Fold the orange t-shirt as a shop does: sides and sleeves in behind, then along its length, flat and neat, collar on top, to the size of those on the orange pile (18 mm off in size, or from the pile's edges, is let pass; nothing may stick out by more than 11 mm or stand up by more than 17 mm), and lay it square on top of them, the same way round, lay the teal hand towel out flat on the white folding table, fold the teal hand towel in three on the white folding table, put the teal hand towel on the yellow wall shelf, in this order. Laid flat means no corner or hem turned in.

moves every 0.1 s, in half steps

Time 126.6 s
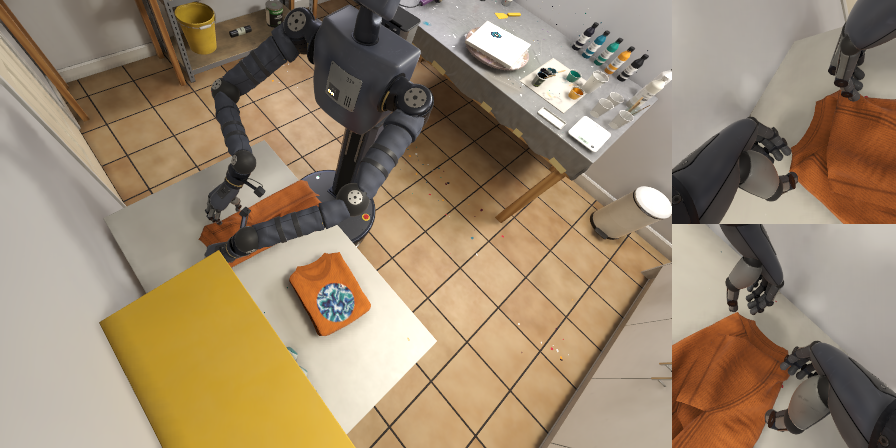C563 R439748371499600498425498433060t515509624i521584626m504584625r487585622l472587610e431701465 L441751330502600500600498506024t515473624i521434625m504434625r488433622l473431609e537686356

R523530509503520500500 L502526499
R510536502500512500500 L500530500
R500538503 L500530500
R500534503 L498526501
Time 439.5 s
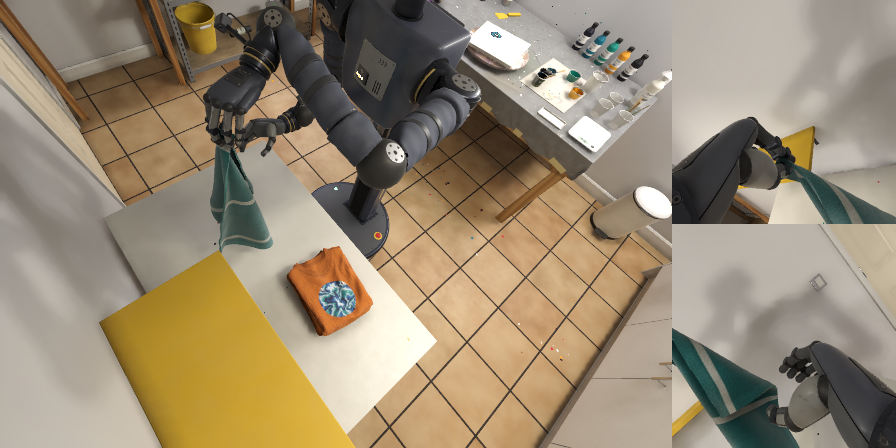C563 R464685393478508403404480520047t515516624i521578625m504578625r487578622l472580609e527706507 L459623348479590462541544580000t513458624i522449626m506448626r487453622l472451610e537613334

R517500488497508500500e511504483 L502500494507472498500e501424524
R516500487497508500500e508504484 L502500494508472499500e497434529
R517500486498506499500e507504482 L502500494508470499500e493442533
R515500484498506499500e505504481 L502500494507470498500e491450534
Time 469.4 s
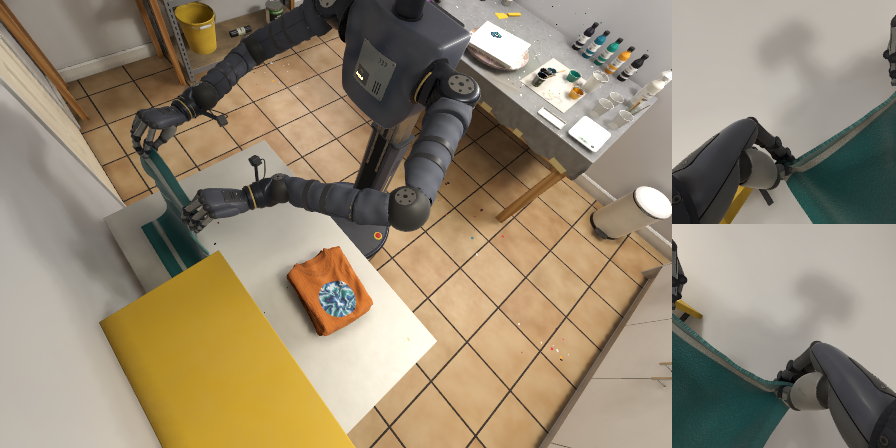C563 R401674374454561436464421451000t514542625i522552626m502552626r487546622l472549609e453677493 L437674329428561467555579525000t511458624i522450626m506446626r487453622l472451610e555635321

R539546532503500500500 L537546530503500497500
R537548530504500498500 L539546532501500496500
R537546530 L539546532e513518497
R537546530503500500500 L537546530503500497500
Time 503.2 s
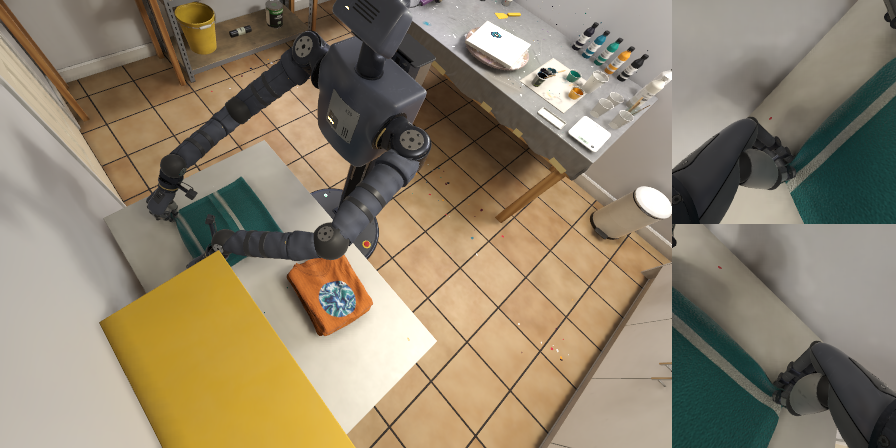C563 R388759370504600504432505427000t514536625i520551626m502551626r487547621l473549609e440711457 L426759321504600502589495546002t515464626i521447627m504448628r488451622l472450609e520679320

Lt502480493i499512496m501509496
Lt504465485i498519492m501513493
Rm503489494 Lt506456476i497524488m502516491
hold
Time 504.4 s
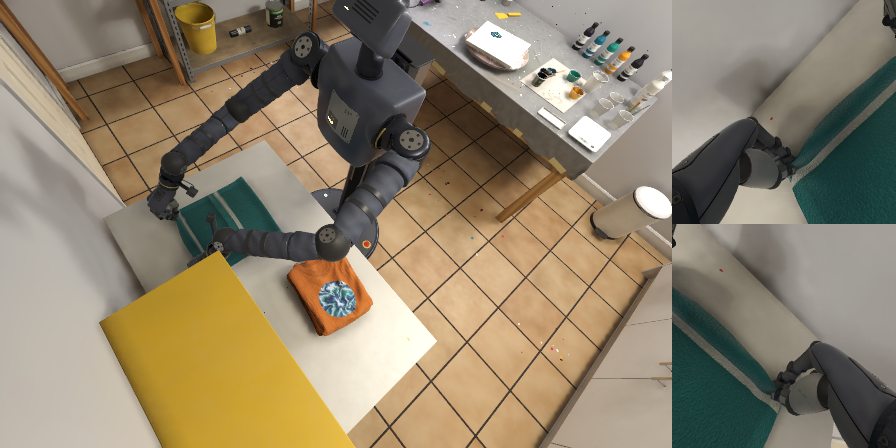C563 R389757371504600504432505427000t518537625i521552626m508550626r487547621l473549609e440712459 L427757322505600502589495546000t516461625i522448626m504451626r488453622l472451609e521678319

R513472510 L513472510
R514474511 L514472511
R517476511499500502500 L516474512499500502500
R517478511 L516480512
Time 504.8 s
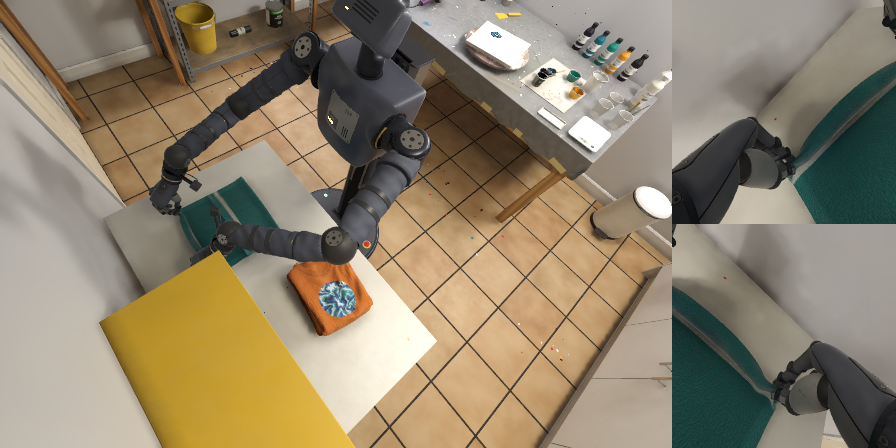C563 R392751373503600503432504427000t518537625i521552626m508550626r487547621l473549609e439712463 L430751324504600502589496546000t516461625i522448626m504451626r488453622l472451609e524674316

R516480512 L515482514
R511486509 L510486510
R508494506 L508492506
hold
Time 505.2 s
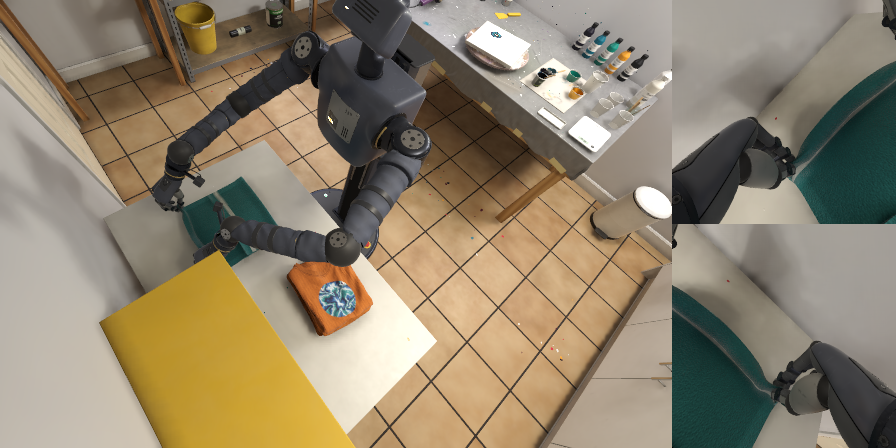C563 R395748375503600503432504427000t518537625i521552626m508550626r487547621l473549609e439712465 L433748327504600502589496546000t516461625i522448626m504451626r488453622l472451609e526673314

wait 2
R500498500499498502500
hold
R500500500500500500500
hold
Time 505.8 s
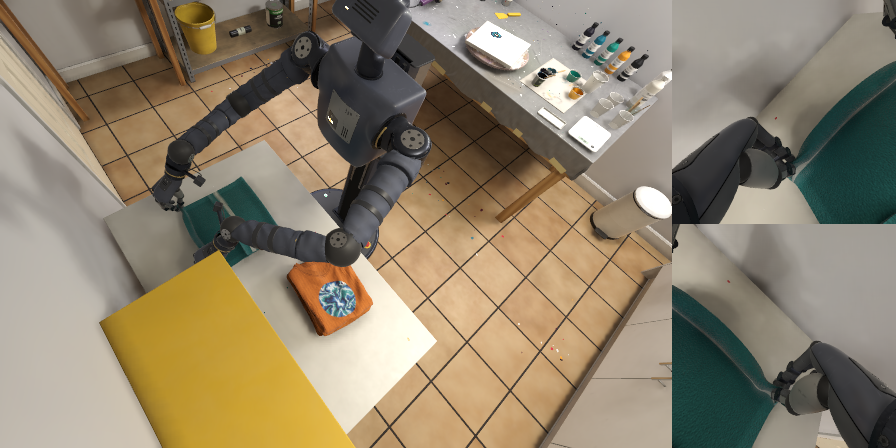C563 R395748375502600503432504426000t518537625i521552626m508550626r487547621l473549609e439712466 L433748326504600502589496546000t516461625i522448626m504451626r488453622l472451609e526673314

L500500500499500502500
hold
hold
hold
hold
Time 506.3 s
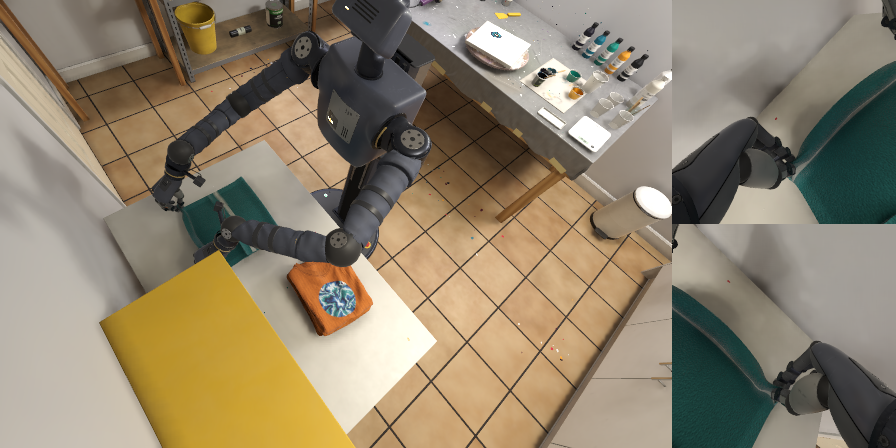C563 R395748375502600503432504427000t518537625i521552626m508550626r487547621l473549609e439712466 L433748327503600501589497546000t516461625i522448626m504451626r488453622l472451609e527673314

R503496502 L503496502
R508490506 L506490505
R514482511499500502500 L513480510
R519474515 L521474516499500502500e514480488
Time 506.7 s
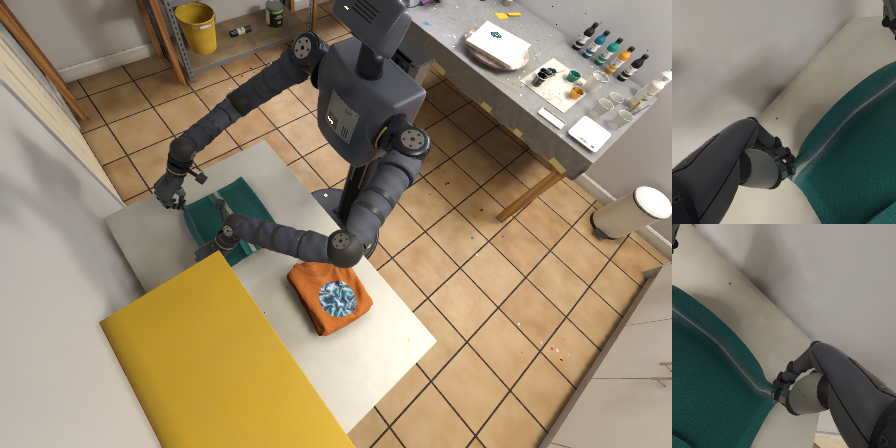C563 R397746377502600502432503426000t518537625i521552626m508550626r487547621l473549609e439712467 L435746328503600501589497546000t516461625i522448626m504451626r488453622l472451609e528672313

R525468520499500502500 L525470520
R528466522497500500500 L528466522500500503500
R530468523497500500500 L530466523
R532468525499500502500 L531468522499500502500
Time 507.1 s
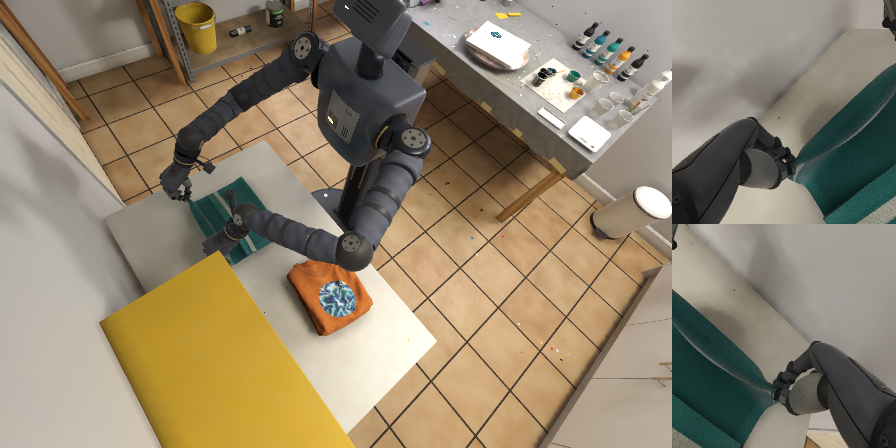C563 R403738381501600501432501427000t518537625i521552626m508550626r487547621l473549609e439712473 L441738333501600501589499546000t516461625i522448626m504451626r488453622l472451609e532668310

R532470525499500502500t503541478e497494530 L532470525499500502500
R532470525499500502500 L532470525499502502500
R533470526498498503500 L532468527498502503500
R536468525496498502500 L535468527498502503500e521480489
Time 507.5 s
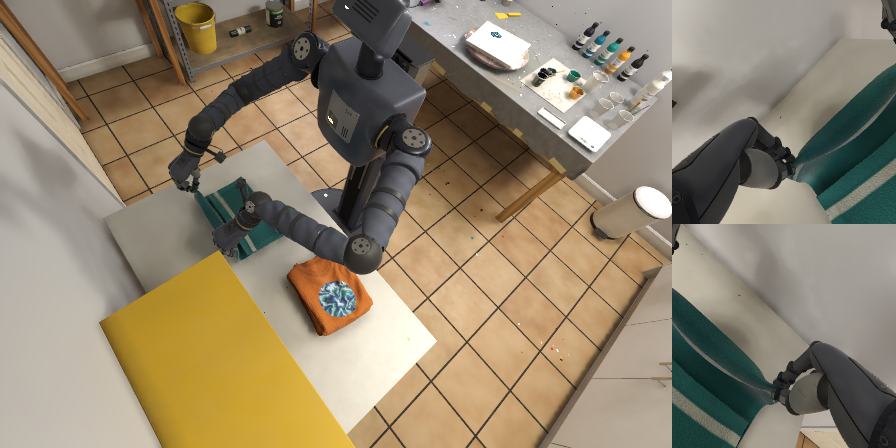C563 R409733386499600499432498426000t518537625i521552626m508550626r487547621l473549609e439712480 L447733337499600499589501545000t516461625i522448626m504451626r488453622l472451609e537665307

R536470528496498502500 L535472527499502504500e520482490
R536476528498498503500 L535476527499502504500
R535488527498498503500 L536488528498502503500
R536500525495498504500 L536500528496502505500
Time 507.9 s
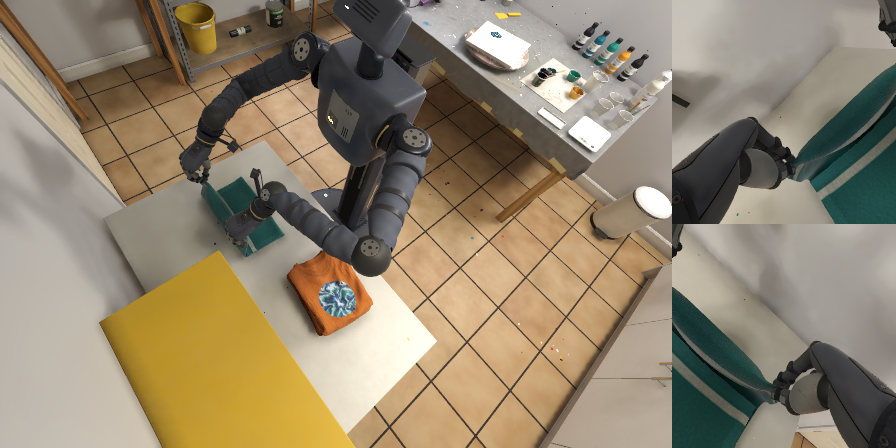C563 R418728393496600496434494425000t518537625i521552626m508550626r487547621l473549609e440712486 L456728344495600497590506544000t516461625i522448626m504451626r488453622l472451609e541662305

R535512527495498504500 L535514527498502506500
R533524526494498505500 L535524527498500506500
R533532526494498505500 L535532527495500506500e506524499
R533536526495498504500 L533536526495502506500e504524501
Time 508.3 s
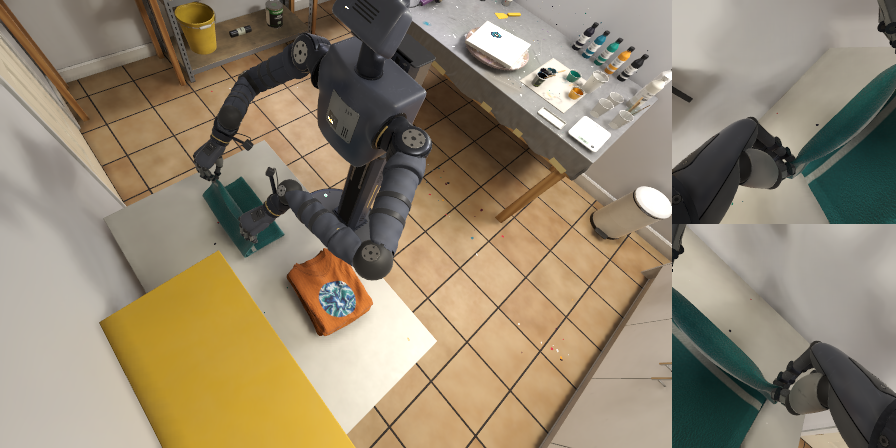C563 R425733398492599491435488425000t518537625i521552626m508550626r487547621l473549609e446714496 L463733350489599495590512543000t516461625i522448626m504451626r488453622l472451609e544667305

R533536526495500504500 L530536526498502506500e508528499
R532534525495500506500 L530536523498502506500e506530502
R530534523495500506500 L531536522498500506500
R527536521495500504500 L528534522497500508500
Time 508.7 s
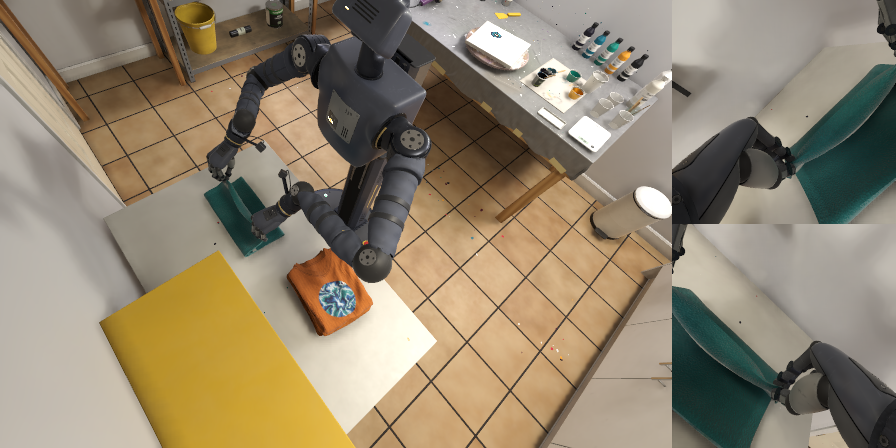C563 R431740403489599488436483425000t518537625i521552626m508550626r487547621l473549609e452715506 L469740354485599493589516542000t516461625i522448626m504451626r488453622l472451609e545674305

R524536518495500504500 L525534520
R521530516 L521530516498500503500
R514520511498500503500 L514522511498500503500
R508514506 L508514506
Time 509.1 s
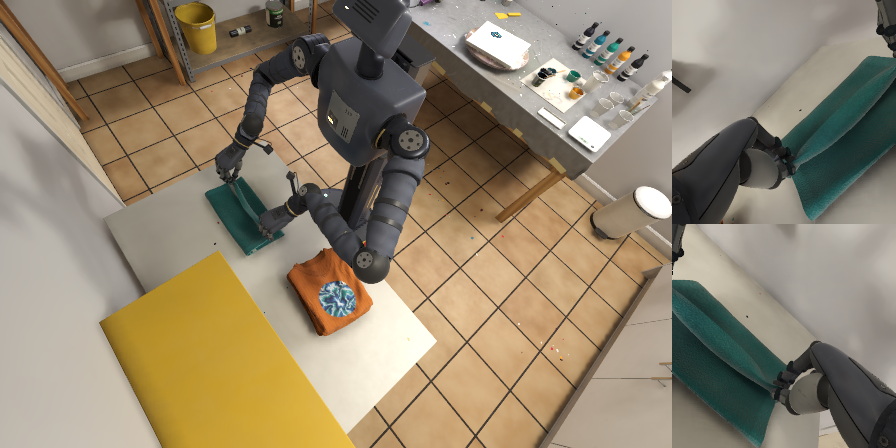C563 R436746406486598485436479426000t518537625i521552626m508550626r487547621l473549609e458716512 L473747358482598491589520542000t516461625i522448626m504451626r488453622l472451609e546680306

L503506502
hold
hold
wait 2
R502502501 L502502501
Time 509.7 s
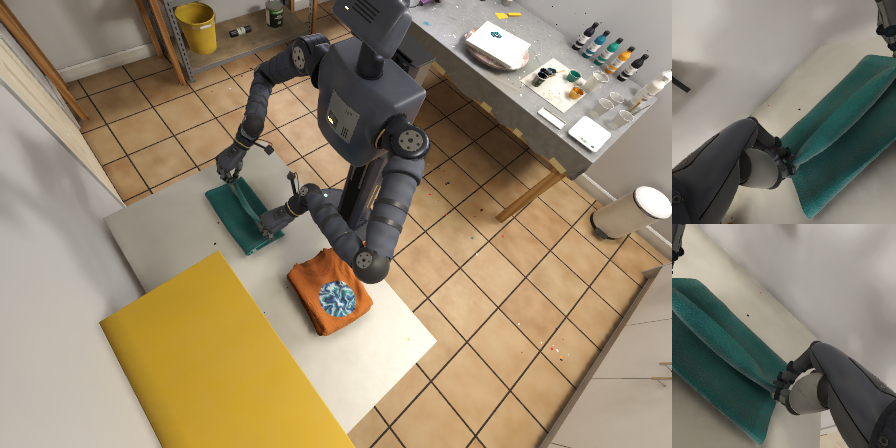C563 R436747406486598485436480426000t518537625i521552626m508550626r487547621l473549609e458716512 L474747358482598491589520542000t516461625i522448626m504451626r488453622l472451609e546681306

R503504502 L503504502
R506508505501500498500 L506508505
R508512506502500497500 L508512506501500498500
R509518507502500497500 L509518507502500497500
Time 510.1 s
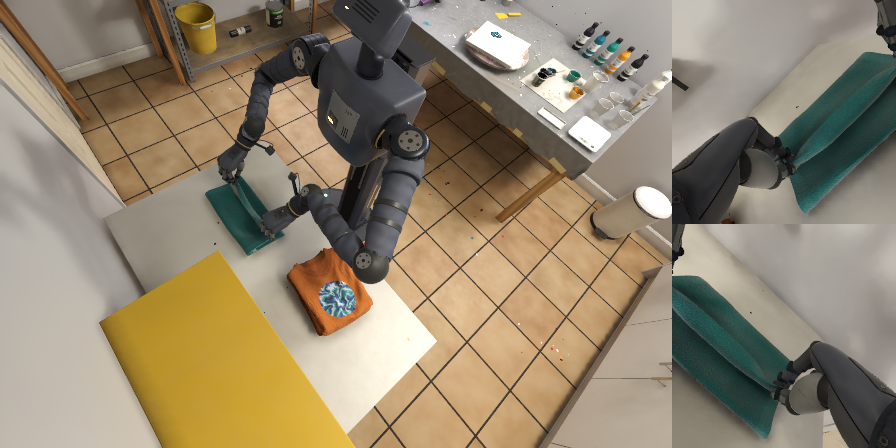C563 R437749407487598486436481426000t518537625i521552626m508550626r487547621l473549609e459716513 L475749359482598491589520542000t516461625i522448626m504451626r488453622l472451609e546682307

R509520507502500497500 L509520507504500495500e495504504
R508520506505500496500 L508520506502500494500
R505516504505500496500 L505516504502500494500
R504512501 L503512502
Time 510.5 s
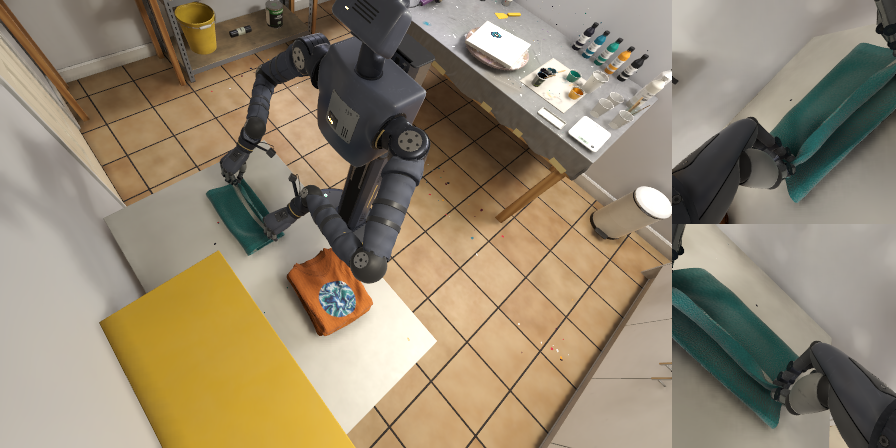C563 R439753408490599489435485425000t518537625i521552626m508550626r487547621l473549609e460717513 L477753360487599494589515542000t516461625i522448626m504451626r488453622l472451609e545683307

R503508500501500498500 L502508501501500498500
hold
hold
hold
R502500504501500498500t502536482i497479490m497490494r500503501l499503501 L502498501501500498500t504464481i497521490m501509494r500497501l499497501
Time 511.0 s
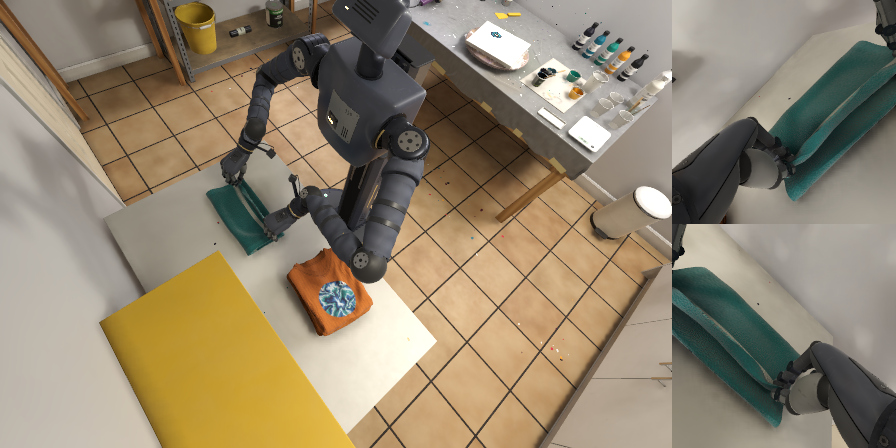C563 R439754408491599489435486425000t518537625i521552626m508550626r487547621l473549609e460717513 L477754360487599494590514542000t516461625i522448626m504451626r488453622l472451609e545684308

R504500505504500498500t499513494i499497497m497504498r499515502l497515502 L504498501501500496500t501487494i499502498m500492499r499488501l497489502
R505498504504500498500t497485500i499521501m498523500r499525502l498527501 L506500502501500496500t499517500i499480500m500479500r498470502l498476501
R505498504502500497500t497475500i499525500m498527501r500525500l501527499 L506500505502500497500t499527500i499477500m500473500r499472500l501471499
R505498504502500497500t498472500i499523498m498521499r501514499 L506500505502500497500t500530500i498480498m500476499r501482499
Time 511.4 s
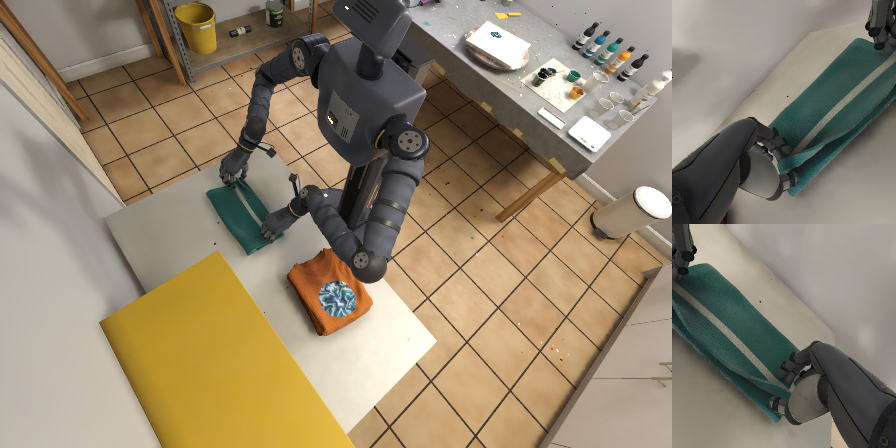C563 R440754410493599492435489425038t515521625i521574627m505574627r487573623l471577610e460717513 L478754361490599495590511542036t515479625i521427627m504427626r486424623l471423610e545684307

R505498506504500498500t499486499i500512498m499511498r501510499l502509499 L506498502502500497500t500515500i500487499m500487499r502492498
R506500505504500498500i500504499m500504499 L506498502501500496500i500494499m500496499l501497499
R505500504502500497500r500504499 L505500504501500496500t500499500i500498500
R505498504502500497500 L505500504502500497500t500499500
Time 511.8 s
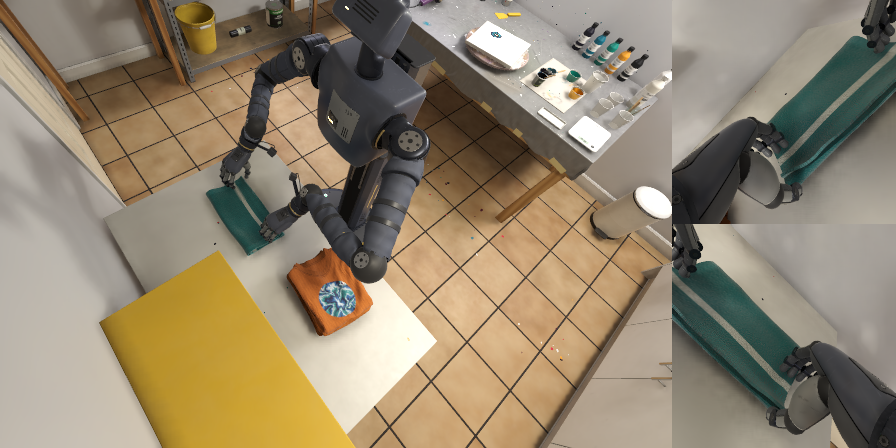C563 R441754411495600494435492425053t515513624i521580625m504580625r487580622l472583610e459717513 L479754362493600497590508542053t515487624i521419625m504420625r488419622l472418609e545683307

R504498505502500497500 L506500502502500497500l500499500
R505500504504500498500 L508498503501500496500
R505500504504500498500 L506498505501500496500
R506500505502500497500 L505500504502500497500
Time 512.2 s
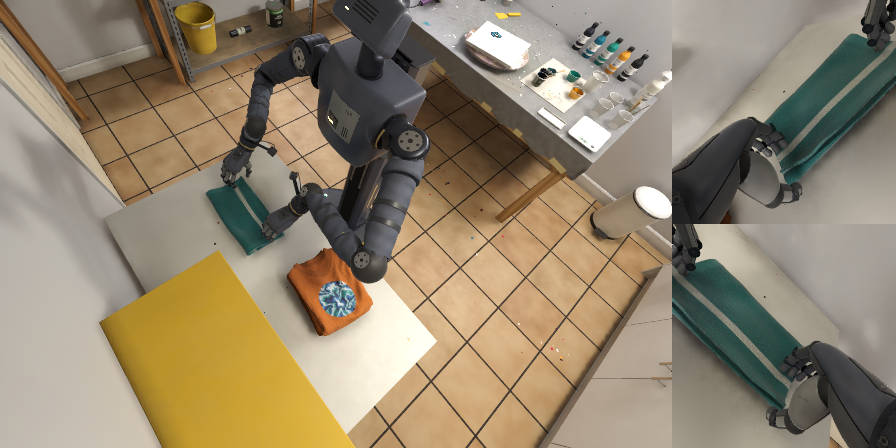C563 R442754412497600497435495424053t515512624i521580625m504580625r487581621l472583610e459717512 L481754362496600498590505543052t515487625i521420625m504420625r488419622l472417609e545683307

R505500506502500497500 L505500504502500497500
R504500505502500497500 L508500503501500496500
R505498504504500498500 L508500503501500496500
R505498504504500498500 L505498504502500497500
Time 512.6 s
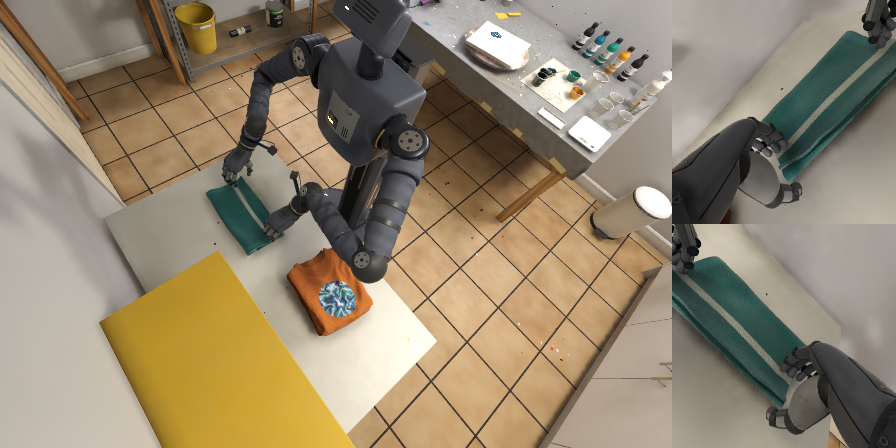C563 R444753413499600499435499424053t515512624i521580625m504580625r487581621l472583610e458716513 L482754363499600499590502543052t515487625i521420625m504420625r488419622l472417609e545683307

R505500504502500497500 L505498504502500497500
hold
hold
hold
R502494501 L498496499
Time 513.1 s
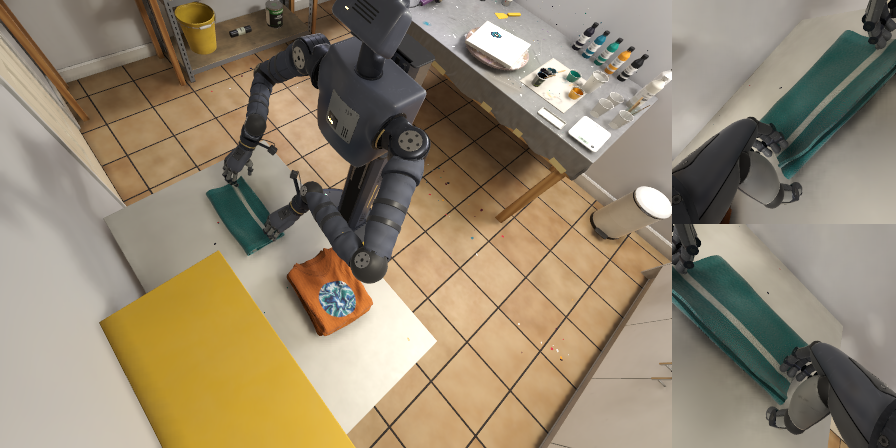C563 R444754413500600500435500424053t515513624i521580625m504580625r487581621l472583610e458716513 L483754364500600500590500543052t515487625i521420625m504420625r488419622l472417609e545682307

R502488501500498500500e490490500 L498490499
R502478501 L500478500500502500500e497482498
R502470501500496500500 L498468499500504500500e501474493
R500462500500496500500 L497462498500506500500e502468491
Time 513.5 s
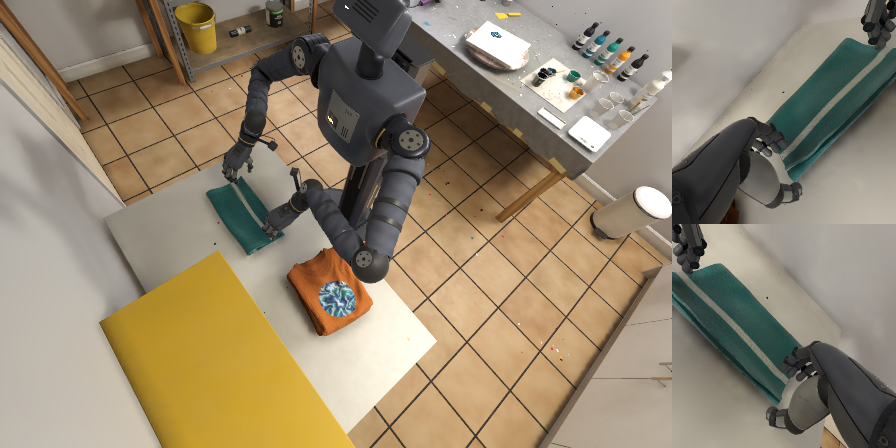C563 R444748414500600500436500423053t515512624i521580625m504580625r487581621l472583610e456714513 L482748363500600500591500541052t515487625i521420625m504420625r488419622l472417609e545679306

R498458496500494500500 L495458496500506500500
R495462494500494500500 L492462497500506500500
R493466492500494500500 L492468497501506498500
R495476494 L492476497
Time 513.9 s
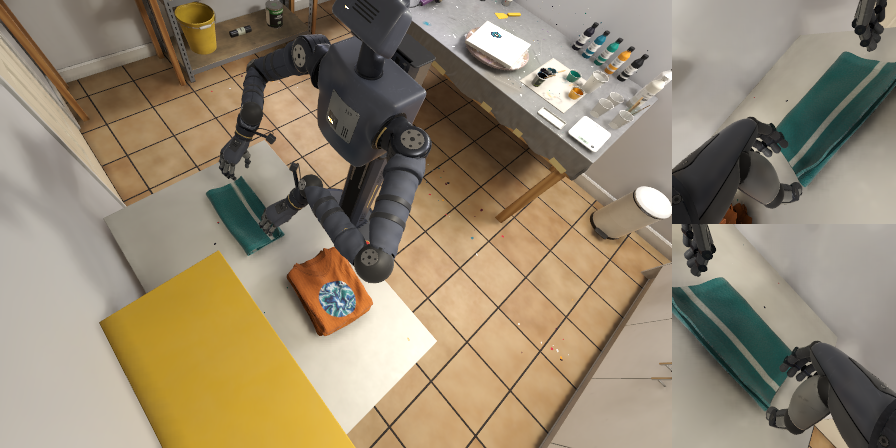C563 R443740412500600500439500420053t515512624i521580625m504580625r487581621l472583610e452712511 L481740363500600500593500537052t515487625i521420625m504420625r488419622l472417609e546673305

R496486495500498500500 L494486498500502500500
L498494499
L500498500
R500500500
hold
Rt500496500i500504500m500504500r500504500l500504500 Lt500504500i500496500m500495501r500496500l500496500
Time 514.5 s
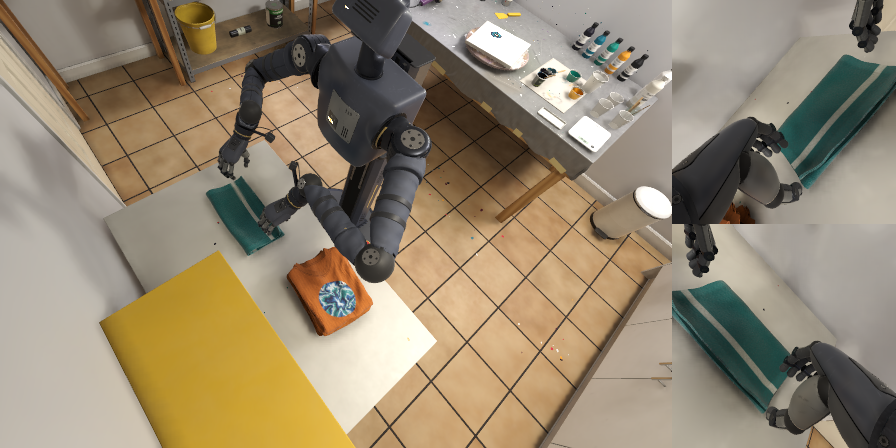C563 R443739412500600500440500420053t515512624i521580625m504580625r487581621l472583610e451712510 L480739362500600500593500536052t515487625i521420625m504420625r488419622l472417609e546672304

R498500499t500488500i500513500m500513500r500513500l500511498 L498500499t500513500i500487500m500487501r500487500l500489498
R495500496t500480500i500520500m500520500r500520500l500516495 L495500496500498500500t500520500i500480500m500480500r500481500l500484495
R492500494500504500500t501481499i500517500m500520500r500521500l500516493 L491500493500496500500t500520498i500481499m500480499r500482500l500484494
R489500491500506500500t501487499m500513500l500509495 L486500492500494500500
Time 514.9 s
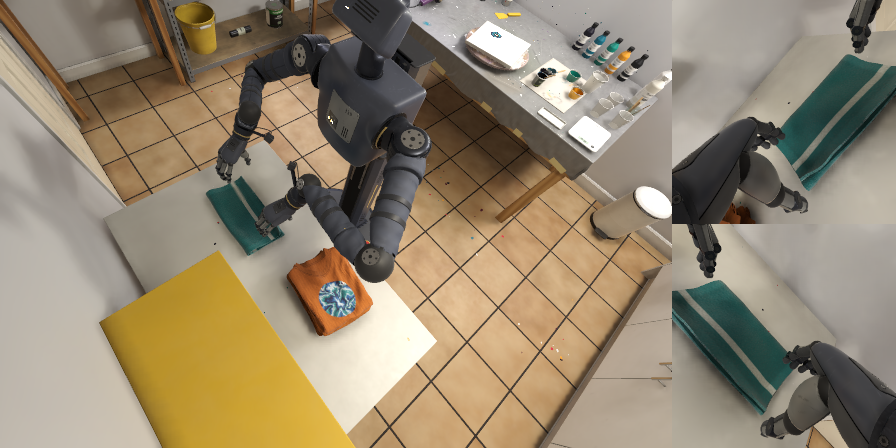C563 R442739411500600500439500421092t515493624i521601625m504600625r487601622l472600605e451712509 L479739362500600500593500538093t515507624i521399625m504399625r488400622l472400604e545672304

R485500486500506500500i500505499l500505497 L485500491500494500500i500496499m500494500r500493500
R484502485500506500500 L483502489500494500500
R485502486500508500500l500501500 L484502488500492500500t500501500
R484502488500508500500 L484502488500492500500
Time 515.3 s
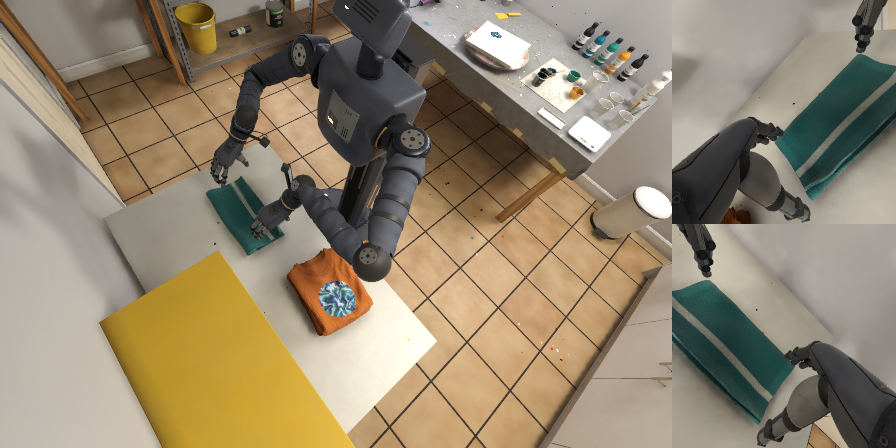C563 R439739408500600500435500424096t516488623i521605624m504606625r487607622l472605602e450714505 L476740359500600500591500542096t515512623i521395624m504393625r488393622l472397603e544672305

R484502488500508500500 L484502488500492500500
R487504487500508500500 L485504491500494500500e489498504
R487508490500506500500 L486508489500494500500e490496503
R487510490500504500500 L487510490500494500500
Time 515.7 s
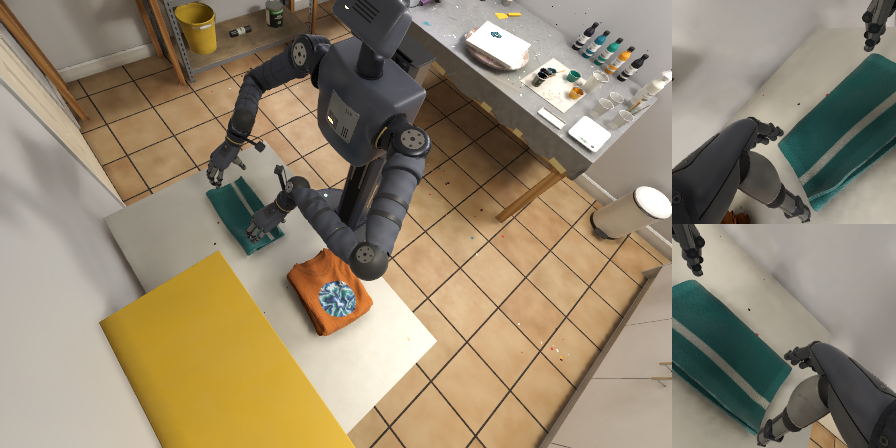C563 R435741406500600500431500428096t516488623i521606624m504606625r487607622l472603603e450716501 L472741357500600500588500547096t515512623i521395624m504393625r488393622l472397603e542672306

R487512490500506500500 L489512491500494500500
R489514491500506500500 L489516491500496500500
R491516493500504500500 L489516491499496502500
R492516494500504500500 L492514494499496502500
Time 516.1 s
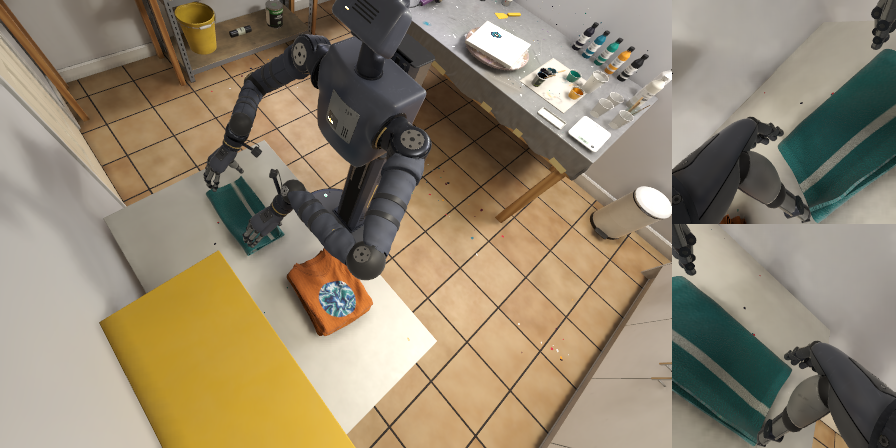C563 R433744404501600500428500430096t516488623i521606624m504606625r487607622l472603603e451718499 L470744355500600500587500550096t515512623i521395624m504393625r488393622l472397603e541674307

R494510495 L495510496500496500500
R497506498 L497506498
L498502499
hold
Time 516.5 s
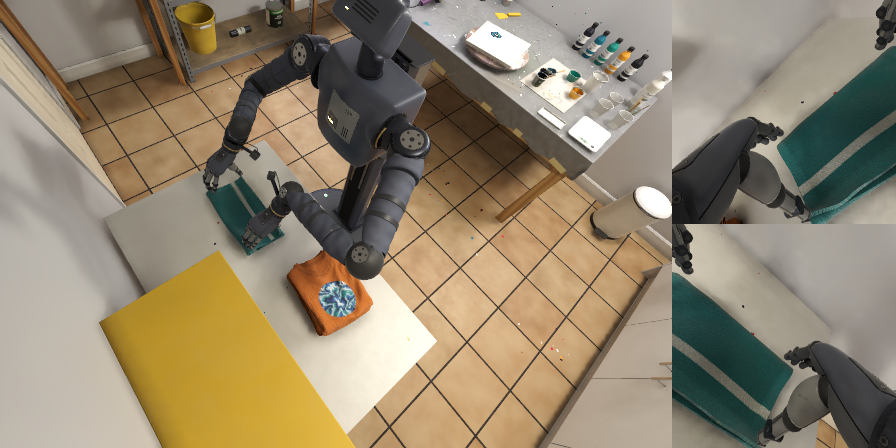C563 R432745403500600500428500431096t516488623i521606624m504606625r487607622l472603603e451718498 L469745354500600500586500552096t515512623i521395624m504393625r488393622l472397603e540675307

hold
R500502500 L500502500
R500506500 L500506500
R500512500 L500514500
R500518500 L500518500
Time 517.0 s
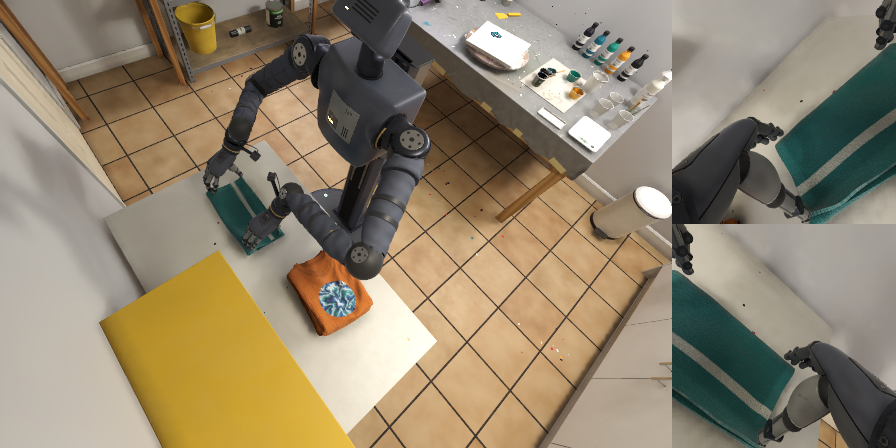C563 R432747403501600500428500431096t516488623i521606624m504606625r487607622l472603603e451719499 L469747354500600500586500552096t515512623i521395624m504393625r488393622l472397603e540676307

R500524500 L500522500
R500526500 L500526500
R500526500 L500528500
R500526500 L500526500
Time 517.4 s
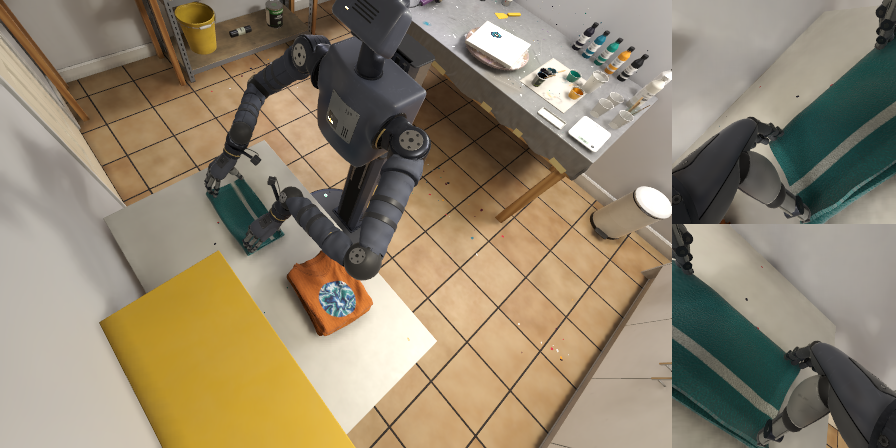C563 R432753403501600500428500431096t516488623i521606624m504606625r487607622l472603603e453720499 L469753354500600500586500552096t515512623i521395624m504393625r488393622l472397603e540679308

R500524500 L500524500e496510505
R500520500 L500520500e495504504
R500514500 L500514500
R498510499 L500508500
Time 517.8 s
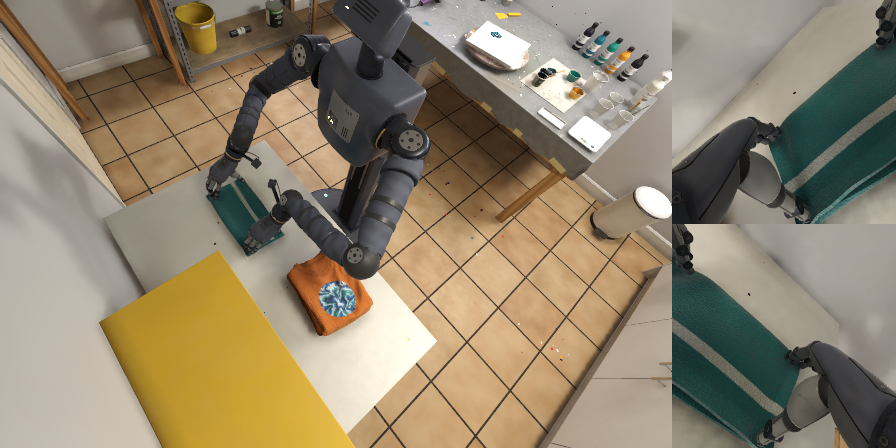C563 R432756403500600500428500431096t516488623i521606624m504606625r487607622l472603603e455721500 L469756354500600500586500552096t515512623i521394624m504393625r488393622l472397603e540681309

L501506498
Rt499500500m500501500 Li501500500
R500502500
Rt499501500
hold
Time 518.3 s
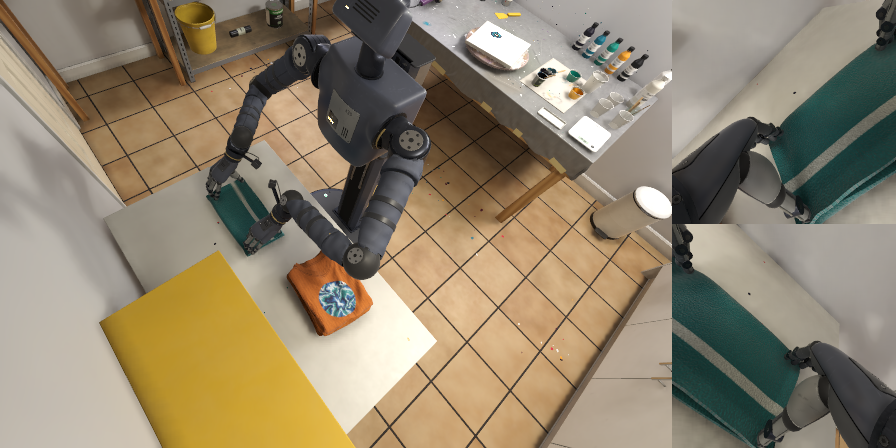C563 R432757403500600500428500431096t515487623i521606624m504606625r487607622l472603603e455721500 L469757354499600500586501552096t515512623i521394624m504394625r488393622l472397603e540681309

hold
hold
Rt500501501
R500500500t500513502i500494501m500494500r500493500l500495503 L500502500t500489502i500507501m500507500r500507500l500506503
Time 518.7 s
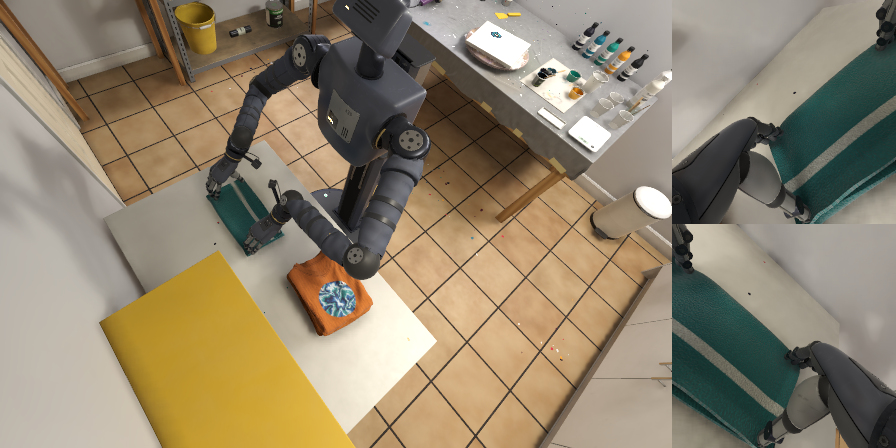C563 R432757403500600500428500431096t515487623i521605624m504606625r487607622l472603603e455721500 L469757354499600500586501552096t515512623i521395624m504394625r488393622l472398603e540681309

R500496500t500518502i500488501m500488500r500488500l500491505 L500498500t500484502i500512501m500512500r500512500l500510505
R497490500t500514501i500486501m500488500r500488500l500490505 L502492501t500486501i500511501m500512500r500511500l500510505
R497480500i500490500m500488500r500489500l500496502 L500480500t500492500i500508499m500512500r500511500l500505502
R500470500t500504500i500496500m500495500r500495500l500496501 L500472500t500498499i500502499m500505500r500504500
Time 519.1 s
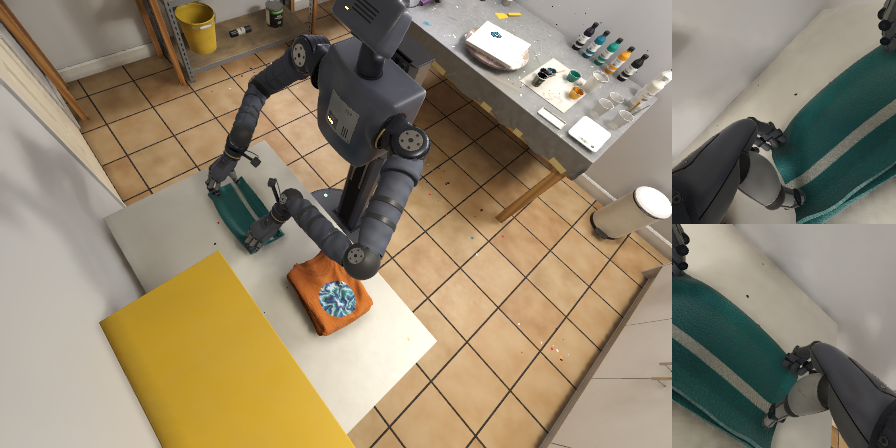C563 R432754403500600500428500431071t515505627i521590626m504591625r487591622l472593608e454720500 L469754354500600500586500552072t515496625i521409626m504409625r488408622l472409609e540680308

R501466498500498500500t500500498i500498500m500495500r500496500l500497501 L500466500500502500500t500499500i500503500m500504500r500504500
R502464497500494500500i500501500m500499500r500497500l500497501 L499464502500506500500t500496500i500501500r500506500l500503501
R502464491500488500500t500506501i500490500m500493500r500491500l500492501 L492464504500512500500t501481499i500509500m500505499l500504501
R502466484500486500500t500501500i500499500m500499500r500499500l500494501 L485466506500514500500t500499500i500501500m500501500r500502500l500501500e495472496
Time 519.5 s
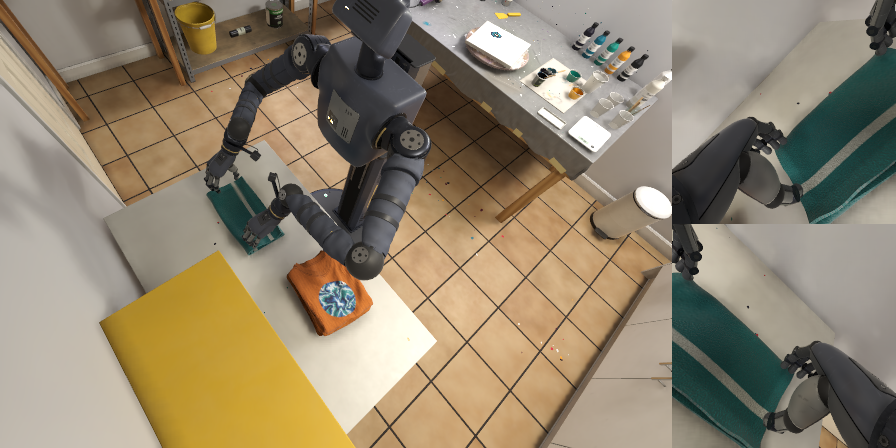C563 R432747402500600500431500428067t515505625i521587626m504588625r487586622l473588609e451718498 L468747355500600500588500548062t515489625i521412626m504412625r488414622l472412609e541676307

R504472482500488500500t500509500i500497500m500498500r500502500l500503499 L484472508500514500500t500506500i500500499r500498500l500502500e491472498
R504478482500490500500t500498499i500504500m500502500l500504500 L484478508500512500500i500498500l500498500
R503486487500492500500r500502500 L488484506500508500500l501499500
R501492493l500501500 L493490502
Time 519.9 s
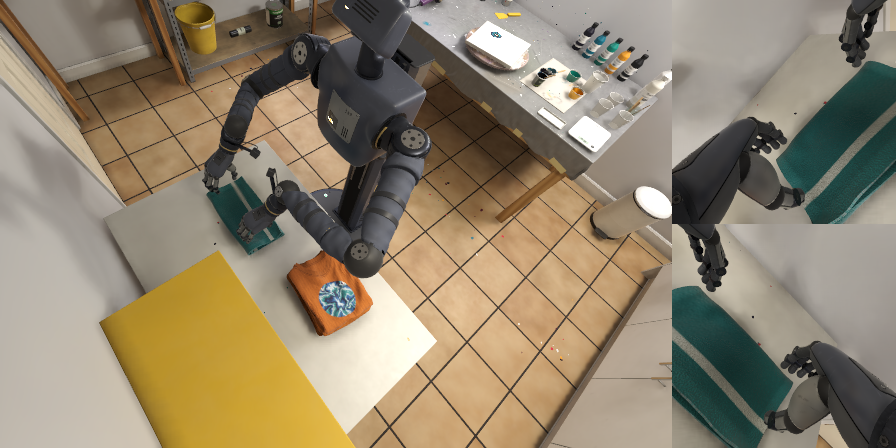C563 R433742398500600500437500422066t515507624i521587626m504588625r487588622l472589609e448717495 L464742356500600500592500540067t515494625i521412625m504412625r488412622l473411609e539671307

R500496497500498500500 Ll500499500
Rt500499500
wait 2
L500500500
R500500500 L498500499
R497500498 L497500498 B499500500
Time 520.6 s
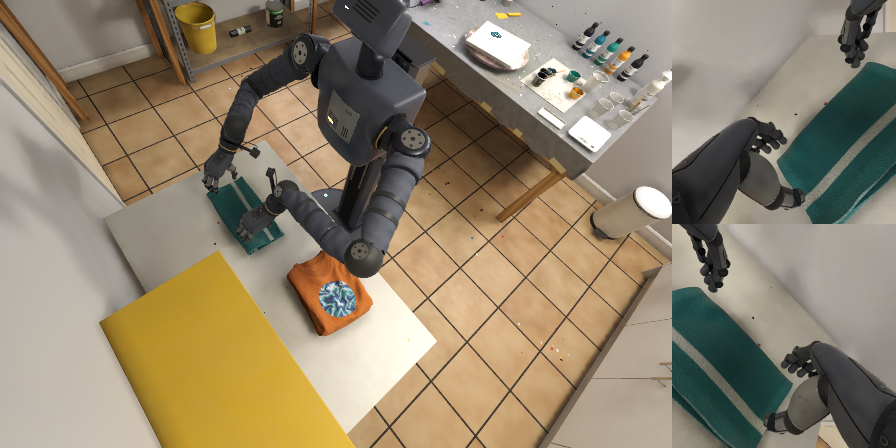C563 R432742398500600500437500422067t515506624i521588626m504588625r487588622l472590609e448717495 L464742356500600500592500540068t515495625i521412626m504412625r488412622l472410609e539671307

R495500496 L495500496 B497500500
R495500494 L494500495 B496500500
R494498495 L494498495 B495500500
R491498493 L489498494 B494500500
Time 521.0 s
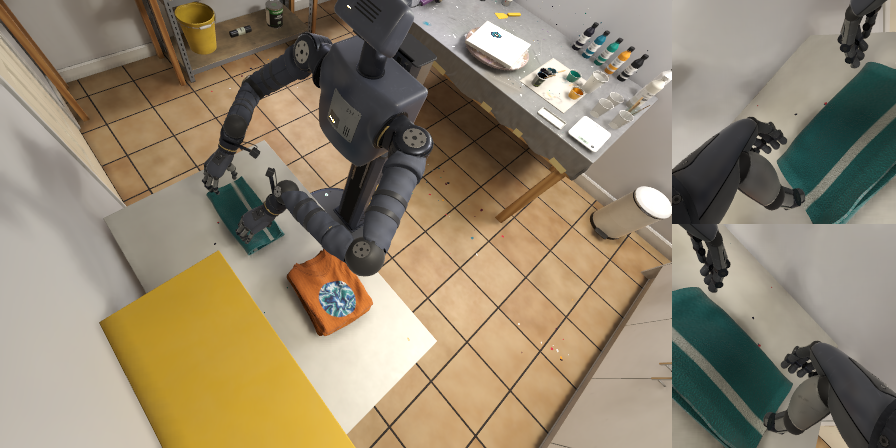C563 R432741398500600500437500422067t515506624i521588626m504588625r487588622l472590609e449717494 L464742356500600500592500540068t515495625i521412626m504412625r488412622l472410609e540671308

R487500490 L488500493 B492500500
R487500490 L487500490 B492500500
R487500490 L487500487 B491500500
R486500489 L484500488 B490500500
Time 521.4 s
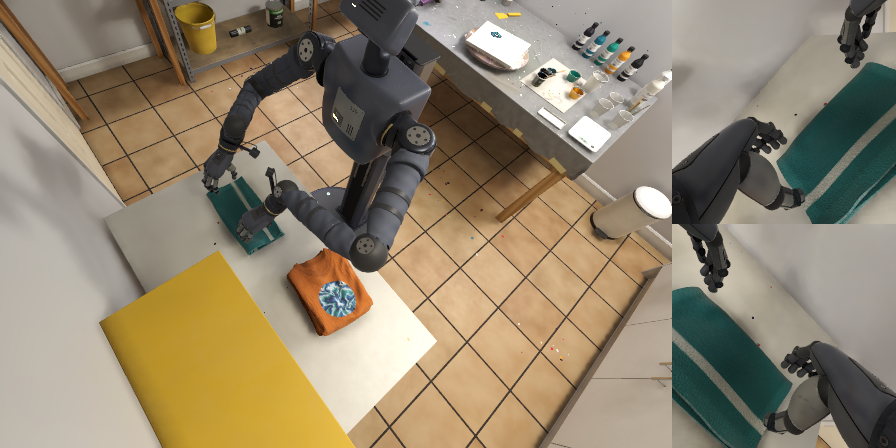C563 R432742398500600500437500422067t515506624i521588626m504588625r487588622l472590609e451717494 L464742356500600500592500540068t515495625i521412626m504412625r488412622l472410609e542671310

R483500487 L484500488 B489500501
R481498485 L483498487 B489500501
R481500485 L481498485 B488500500
R481500485 L479500484 B487500500
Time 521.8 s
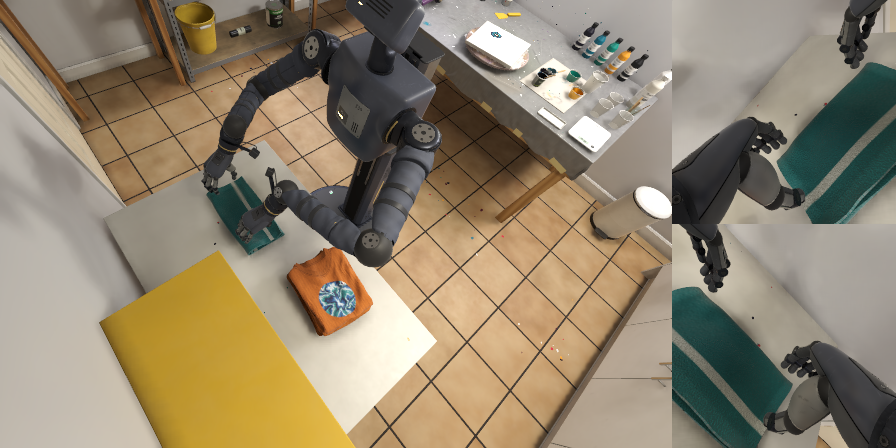C563 R432742398500600500437501422067t515506624i521588626m504588625r487588622l472590609e453717494 L464742356500600500592500540068t515495625i521412626m504412625r488412622l472410609e545670314

R479500484 L478500483e494492501 B486500500
R478500483 L478500483e490488503 B486500500
R476500482 L478500483e493494502 B485500500
R475498480 L476500482 B484500500
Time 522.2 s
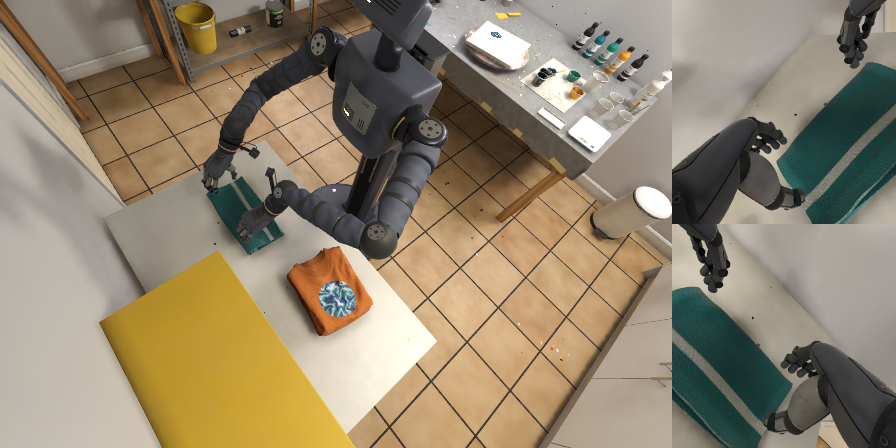C563 R432742398500600500437500422067t515506624i521588626m504588625r487588622l472590609e457716494 L464742356500600500592500540068t515495625i521412626m504412625r488412622l472410609e548669318

R476500482 L475500480 B484500500
R476498482 L476500479 B484500500
R475500480 L475500480 B484500500
R473500479 L473500479 B483500500
